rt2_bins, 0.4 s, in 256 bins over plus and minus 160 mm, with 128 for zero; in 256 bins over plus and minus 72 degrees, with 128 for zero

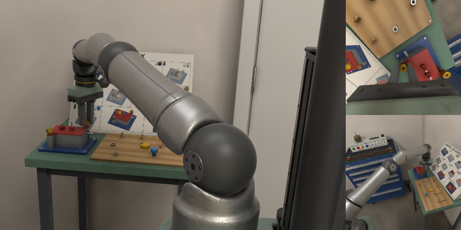R 413 -629 64, 1 0 -100, 52 85 1, 21. Base. Camera 103 604 502, 2 -95 -31, -100 -4 4

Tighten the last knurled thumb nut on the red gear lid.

0 128 128 128 128 128 182 192 128 128 128
